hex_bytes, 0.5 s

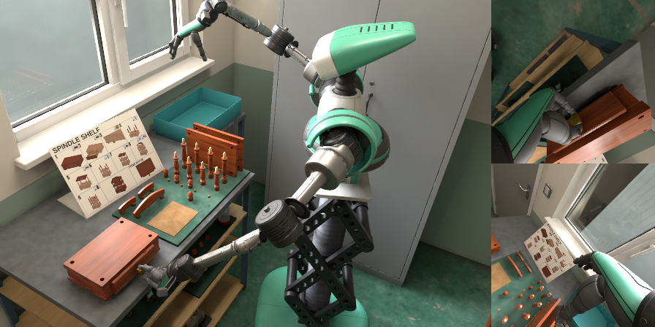R -188 541 1450, 0 100 0, -99 0 14, 96, tips 15 -12 123, 21 106 124, 4 106 125, -13 107 122, -28 104 102. L -299 1063 908, -86 7 51, -6 -100 4, 9, tips 16 -30 124, 16 -64 125, 7 -45 63, -10 -43 56, -22 -42 50. Base. Camera 1112, 2 57 82, 100 -3 0

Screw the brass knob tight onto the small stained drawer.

8008008008008008000008008008008008008008008008008008008008008008007FF80B849800800800FFF800800800800800800800800800800800800800800800800800800
